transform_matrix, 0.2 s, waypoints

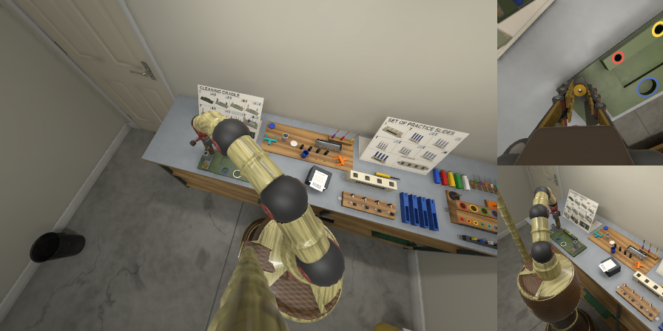R 449 608 52, -1 0 -100, -53 -85 1, 25. Base. Camera 33 220 1015, 37 11 -92, 31 -95 0
matrix: 0.849 -0.528 -0.011 0.449 -0.528 -0.849 0.000 0.608 -0.009 0.006 -1.000 0.052; gripper: 0.025
base: 0.000 0.000 0.000

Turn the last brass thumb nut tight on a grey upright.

matrix: 0.472 -0.882 -0.010 0.449 -0.882 -0.472 -0.005 0.608 0.000 0.011 -1.000 0.053; gripper: 0.015
